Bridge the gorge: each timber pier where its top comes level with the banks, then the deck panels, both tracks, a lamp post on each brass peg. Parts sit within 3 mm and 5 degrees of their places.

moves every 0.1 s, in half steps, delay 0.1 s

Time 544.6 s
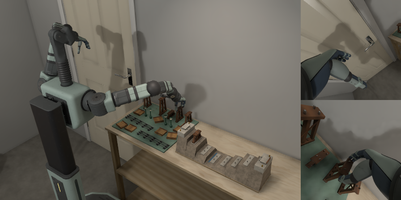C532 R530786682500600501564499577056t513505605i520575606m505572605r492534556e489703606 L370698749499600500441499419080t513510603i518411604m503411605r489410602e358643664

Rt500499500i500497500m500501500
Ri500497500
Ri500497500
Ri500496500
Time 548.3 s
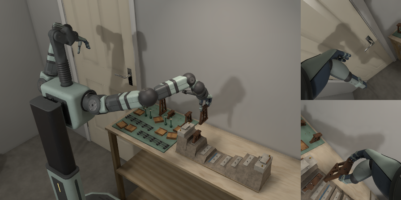C532 R560738604500600500564499577051t513506604i520570605m505570605r492536547e483690559 L370698749499600500441499419080t513510603i518411604m503411605r489410602e358643664

R505594445
R503594447
R501586462
R501570478
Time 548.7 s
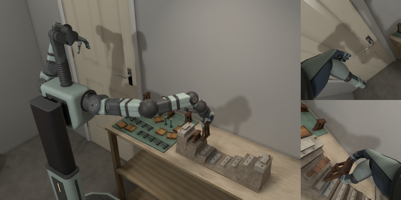C532 R562759592501600500564499577051t513506604i520570605m505570605r492536547e483701553 L370698749499600500441499419080t513510603i518411604m503411605r489410602e358643665

R498546488
R495524497
R494508499
R494502499
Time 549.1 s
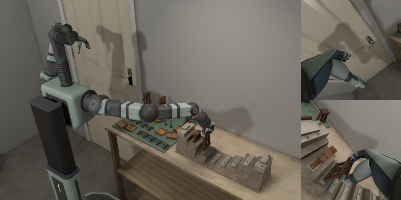C532 R563770589501600500564500577051t513506604i520570605m505570605r492536547e483706552 L370698749499600500441499419080t513510603i518411604m503411605r489410602e358643665

R496500499
hold
hold
hold
